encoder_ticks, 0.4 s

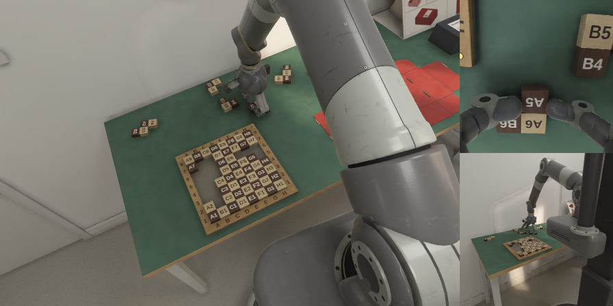R joints 5 62 2 79 -14 44 -22, 704 -37 16, 2 1 -100, 99 15 2, 24, tips 0 -27 159, 30 125 157, 0 21 161, -30 125 157. Torso joints 818. Base. Camera 43 188 775, 55 -9 -83, -33 -94 -12
2104,2749,2074,2950,1889,2547,1798,24,0,-27,159,30,125,157,0,21,161,-30,125,157,818,0,0,2048

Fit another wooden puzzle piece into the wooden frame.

2104,2745,2074,2952,1888,2549,1797,7,0,-22,156,30,117,163,0,11,157,-30,118,162,818,0,0,2048
